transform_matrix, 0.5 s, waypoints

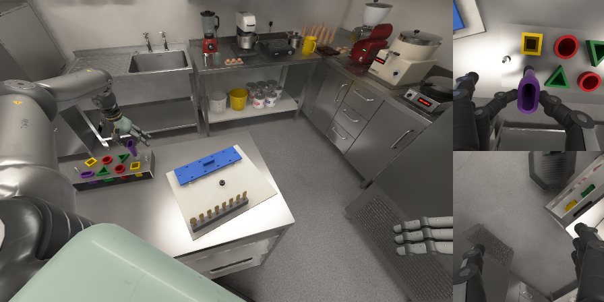R 378 -303 367, 0 0 -100, 0 100 0, 126, tips 0 -75 145, 23 74 147, 0 74 147, -23 74 147. L 470 694 158, 1 -3 -100, -62 78 -2, 25, tips 0 22 145, 23 -78 145, 0 -21 146, -23 -87 141. Base. Head 25 47. Camera 127 36 750, 61 29 -74, 43 -90 0
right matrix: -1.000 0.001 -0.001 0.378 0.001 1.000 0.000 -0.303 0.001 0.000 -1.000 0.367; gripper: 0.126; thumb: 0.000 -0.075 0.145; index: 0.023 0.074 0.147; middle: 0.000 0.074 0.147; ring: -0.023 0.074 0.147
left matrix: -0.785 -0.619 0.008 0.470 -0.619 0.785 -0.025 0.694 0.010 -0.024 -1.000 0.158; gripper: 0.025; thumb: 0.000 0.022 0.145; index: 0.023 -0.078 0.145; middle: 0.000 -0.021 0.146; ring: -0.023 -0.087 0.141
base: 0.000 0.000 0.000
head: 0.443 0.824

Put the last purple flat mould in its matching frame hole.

right matrix: -1.000 0.000 -0.001 0.378 0.000 1.000 0.002 -0.304 0.001 0.002 -1.000 0.367
left matrix: -0.785 -0.620 0.008 0.470 -0.620 0.784 -0.020 0.695 0.006 -0.020 -1.000 0.150; gripper: 0.011; thumb: 0.000 0.011 0.141; middle: 0.000 -0.004 0.140; ring: -0.023 -0.090 0.140
head: 0.441 0.824
